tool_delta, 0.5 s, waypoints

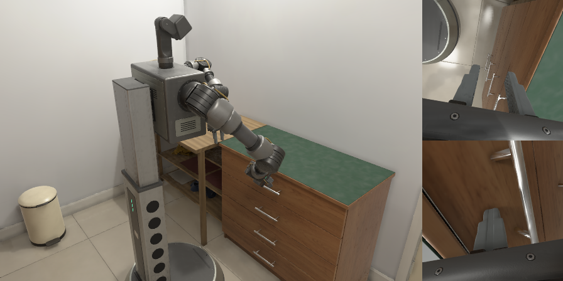R 314 964 1578, 54 63 55, -56 76 -32, 0. L 32 779 1722, 9 99 8, 77 -12 62, 37. Base. Camera 1670, -1 41 91, 100 2 0

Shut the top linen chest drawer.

R501499502501500500500 L500503502500500500500 B500500501
